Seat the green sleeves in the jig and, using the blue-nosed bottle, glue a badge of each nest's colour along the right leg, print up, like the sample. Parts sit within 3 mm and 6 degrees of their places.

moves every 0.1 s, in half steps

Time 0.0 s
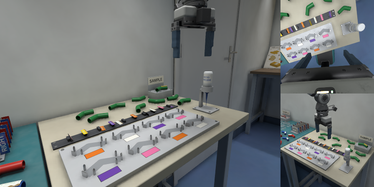C515 R540505367500600499592500539110e554395292

R500500500500500500460
R485506504500504500460
R466516510500510500460
R435530517501516498460
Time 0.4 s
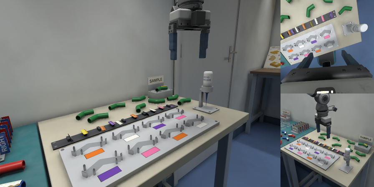C515 R536507369500600499594500535092e553395293

R411542524503524500460
R394550529503528500460
R387554531502530501460
R386554533502530501466
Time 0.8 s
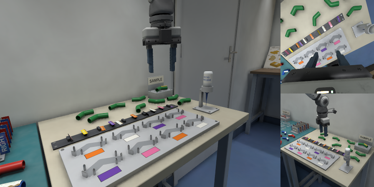C515 R514517374501600501599499516056e543401304

R387554531503530500500
R389552530504530501500
R386552530504530501500
R387552531503530502500
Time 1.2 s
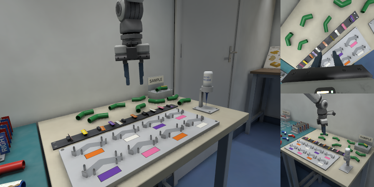C515 R492528380502600502600498495036e530411314

R387554531502530501500
R387554531503530502500
R387552531504530501500
R387552531504530501500
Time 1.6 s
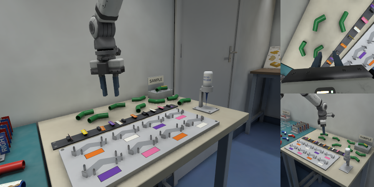C515 R472538386503600504597498477036e515425322

R387552531503530502500
R389552530503528502500
R394550529503528502500
R409544525503524502500
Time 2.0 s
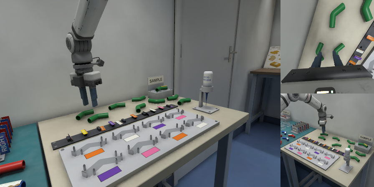C515 R447550392503600505589499455036e501444328

R433532520503518502500
R462516512502510501500
R484506505
hold
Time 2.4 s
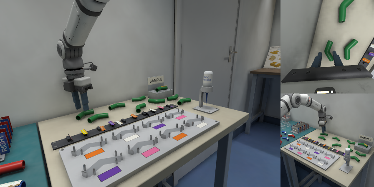C515 R440553394504600505587500450036e496456329

hold
hold
hold
hold
R500504500495502504500
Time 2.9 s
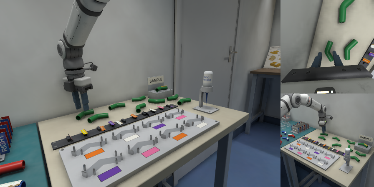C515 R440553394503600505587500450036e496456329

R500510500490502507500
R502524501490500507500
R503532500
R501530498
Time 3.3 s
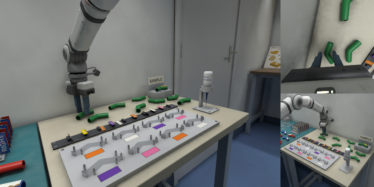C515 R440557394499600500586500450036e497459332

R500516500500500500486
hold
hold
hold
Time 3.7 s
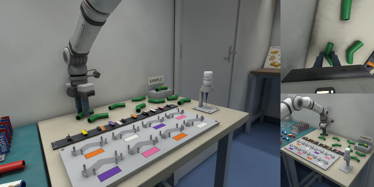C515 R440559394499600500586500450026e496460332

hold
hold
R501496498
R503474492500502500500
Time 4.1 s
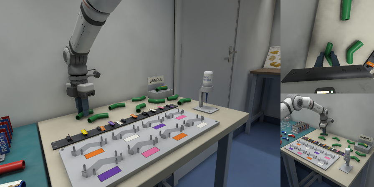C515 R440559394499600500586500450023e496460332

R507452483500504500500
R523446452500508500500
R540458418500512500500
R551474394500516500500
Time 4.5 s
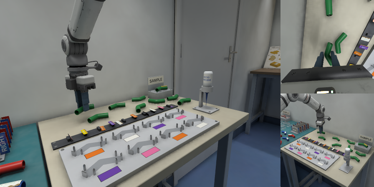C515 R446550383499600500583501444023e499445326

R554488383498516499500
R555500382498518499500
R557502383498518499500
R558500381498518499500
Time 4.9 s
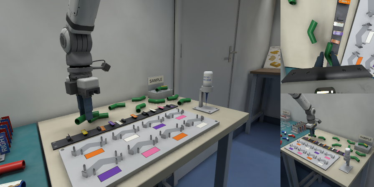C515 R457549359499600500575501434023e504426315

R558500381498518499500
R558500381498518499500
R557500383498518499500
R555500384500516500500
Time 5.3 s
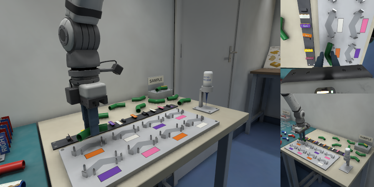C515 R469549335500600500566500425023e509415303

R553504390500516500500
R542510412498514499500
R528518441498510499500
R513514472
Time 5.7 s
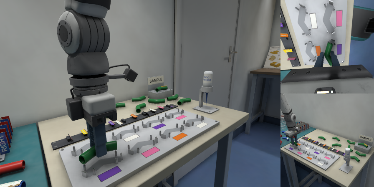C515 R476552320500600501560500420023e511410295

R506506489
hold
R500500500
hold
R502500501
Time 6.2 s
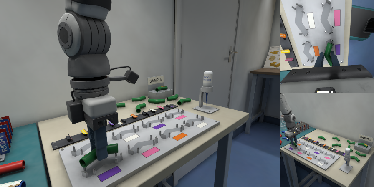C515 R477552319500600500560500420023e511410295

R503500502
R505502504
R503508502
R500516500
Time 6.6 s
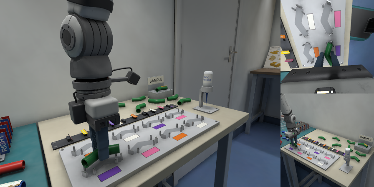C515 R477553319500600500560500420023e511410296

R500520500
R500518500
R500512500
R500508500500498500500
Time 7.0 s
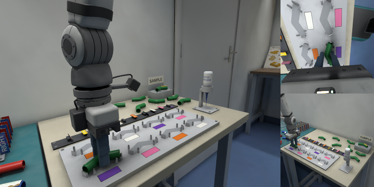C515 R477556319500600500560500420023e508412297

hold
hold
R500502500500500500513
hold
hold
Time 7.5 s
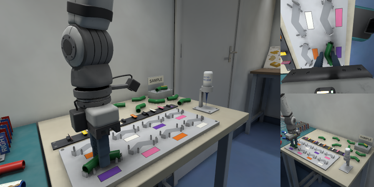C515 R477556319500600500560500420030e508412298

hold
R500494500
R499472502
R497450510
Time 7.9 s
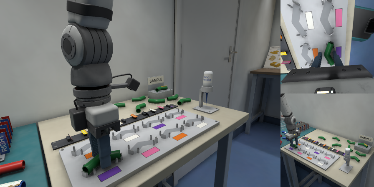C515 R477555320500600500560500420036e509411297

R486452549
R472472591
R464492620
R464498627
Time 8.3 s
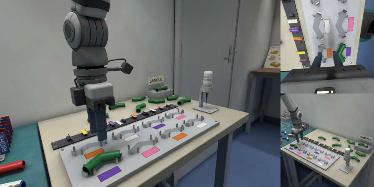C515 R472548335500600500560500420036e512412301

R462498629500498500500
R461500630
R461502630
R462500629
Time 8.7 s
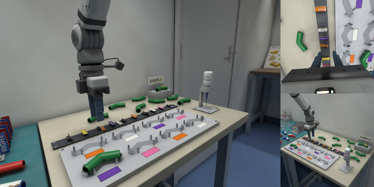C515 R464548361500600499561499421036e509422314

R463500624
R465504616
R475520581502498501500
R487532545
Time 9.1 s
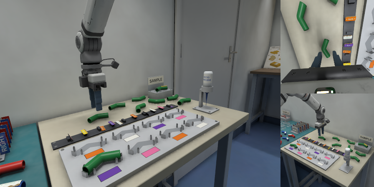C515 R458550384500600499561499421036e506436326

R495526514
R498512503
hold
hold
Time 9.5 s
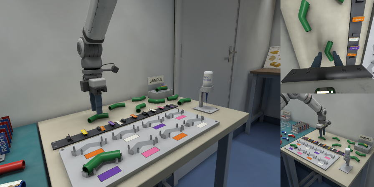C515 R457553385500600500562500421036e505440328

hold
R500520500
R498538499
R498538499
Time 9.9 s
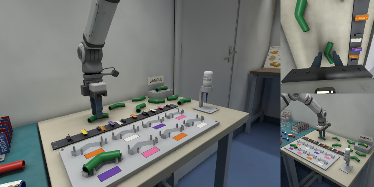C515 R457558385500600499562500421036e504442329

R500518500
R501506498
hold
hold
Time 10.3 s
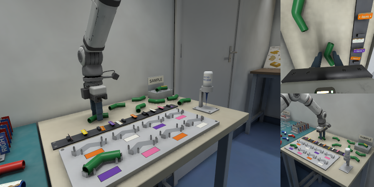C515 R457560385500600500562500421036e504443329

R500498500500502500486
hold
R500498500500500500500
hold
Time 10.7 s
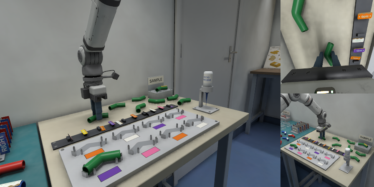C515 R457560385500600500561500421025e504443329

R501496498
R501478496
R502458487
R506448458
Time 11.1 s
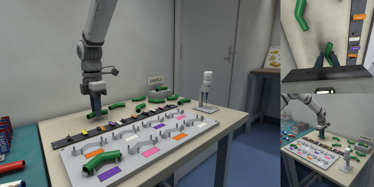C515 R457554384500600500561500421023e504440328

R513454425
R516470400500502500500
R517488389
R518498384498502499500
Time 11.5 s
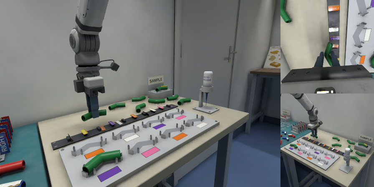C515 R460549363500600500561500420023e507427317

R517500383
R517500386
R517504393
R513510415
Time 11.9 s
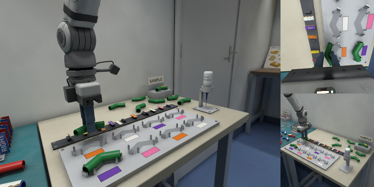C515 R464550341500600500560500420023e507418306

R508516442500502500500
R504520471
R503520490
R501520498
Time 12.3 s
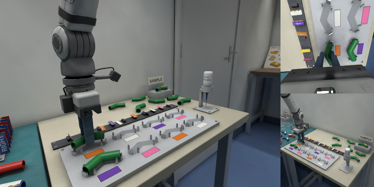C515 R465554336500600500560500420023e506417303

R500520500
R500516500
R499510502
hold
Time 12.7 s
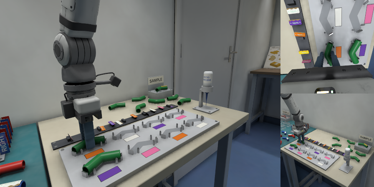C515 R465557336500600500560500420023e504419305

R500500500
hold
hold
R500500500500500500513
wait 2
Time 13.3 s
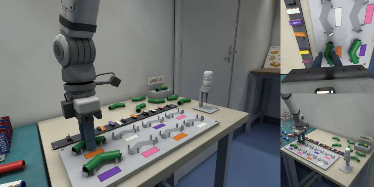C515 R465557336500600500560500420036e504419305

hold
R500486500
R500460503
R503448527
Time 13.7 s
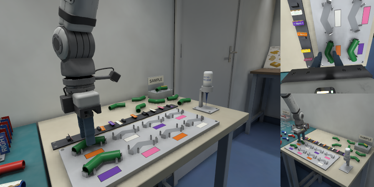C515 R465552336500600500560500420036e506417304

R507460572500502500500
R508482610500504500500
R510496629498504499500
R510498632500504500500
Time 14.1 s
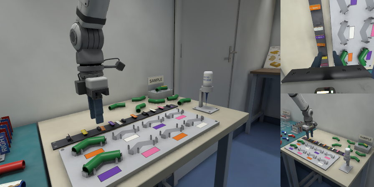C515 R466548358500600499558499418036e510420311

R512500633500504500500
R510500634502504501500
R509500633502504501500
R510500632503504500500
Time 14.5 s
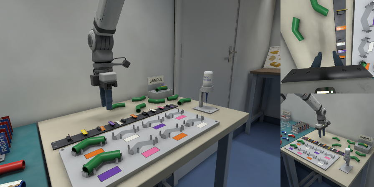C515 R468548385500600499555499417036e512430325

R510500632501504498500
R511500630501504498500
R511502627500506500500
R509512603502504501500
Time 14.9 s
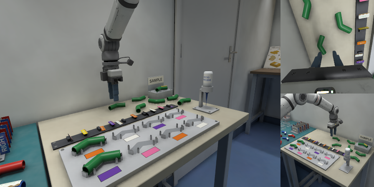C515 R470549411500600499552499415036e513447338

R504528562
R500530527
R498518509
hold
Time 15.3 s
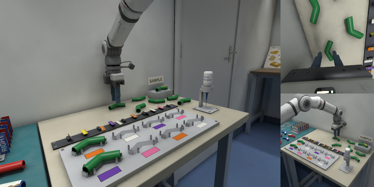C515 R470553417500600499552499415036e513458343

hold
R500498497
hold
R498502499
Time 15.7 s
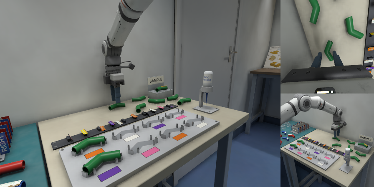C515 R470553417500600500552500415036e513457343

R500520500
R500538500
R501536498
R500518500500500500486
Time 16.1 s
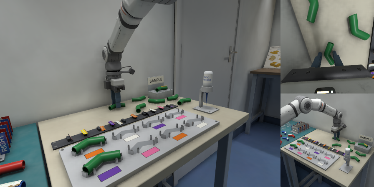C515 R470559417500600499552500415036e512461344

hold
R500502500
hold
hold
